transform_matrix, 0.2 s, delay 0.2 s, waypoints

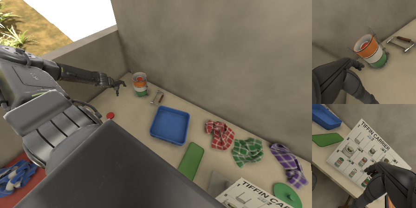R 60 -400 988, 0 0 -100, 100 0 0, 81, tips 13 -10 103, 18 89 104, 3 90 105, -11 90 102, -24 88 86. L 393 553 971, 1 1 -100, -97 -24 -1, 81, tips 13 11 103, 20 -89 104, 5 -89 105, -8 -33 55, -18 -33 50. Base. Head 35 55. Camera 111 41 1542, 47 33 -82, 57 -82 0
right matrix: 0.000 1.000 -0.002 0.060 1.000 0.000 0.000 -0.400 0.000 -0.002 -1.000 0.988; gripper: 0.081; thumb: 0.013 -0.010 0.103; index: 0.018 0.089 0.104; middle: 0.003 0.090 0.105; ring: -0.011 0.090 0.102; little: -0.024 0.088 0.086
left matrix: 0.236 -0.972 0.007 0.393 -0.972 -0.236 0.006 0.553 -0.004 -0.008 -1.000 0.971; gripper: 0.081; thumb: 0.013 0.011 0.103; index: 0.020 -0.089 0.104; middle: 0.005 -0.089 0.105; ring: -0.008 -0.033 0.055; little: -0.018 -0.033 0.050
base: 0.000 0.000 0.000
head: 0.610 0.960

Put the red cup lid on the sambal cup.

right matrix: 0.000 1.000 -0.001 0.059 1.000 0.000 0.000 -0.400 0.000 -0.001 -1.000 0.988
left matrix: 0.463 -0.886 0.004 0.285 -0.886 -0.463 -0.001 0.565 0.003 -0.003 -1.000 0.912; thumb: 0.013 0.010 0.103; index: 0.020 -0.090 0.104; middle: 0.005 -0.090 0.105
base: 0.000 -0.001 0.000
